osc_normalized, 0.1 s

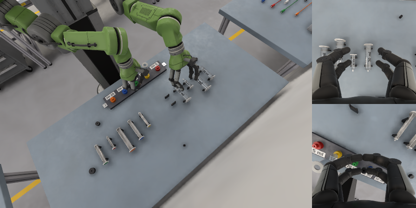R 474 37 100, 9 4 -100, 50 -87 1, 0, tips 18 -9 130, 18 4 130, -18 12 130, -18 -14 130. L 619 215 112, 51 -1 -86, 0 -100 1, 65, tips 19 40 147, 18 -41 146, -18 -41 146, -18 40 146. Base. Camera 820 -66 675, -33 18 -93, 61 79 -7

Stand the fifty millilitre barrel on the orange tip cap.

[-0.041, 0.105, 0.044, 0.000, 0.000, 0.000, 1.00, 0.000, 0.000, 0.000, 0.000, 0.000, 0.000, 0.000, 0.000, 0.000, 0.000, 0.000, 0.000, 0.022, 0.099, -0.050, 0.000, 0.109, -0.002, -0.03, 0.000, 0.000, 0.000, 0.000, 0.000, 0.000, 0.000, 0.000, 0.000, 0.000, 0.000, 0.000, 0.000, 0.000, 0.000]
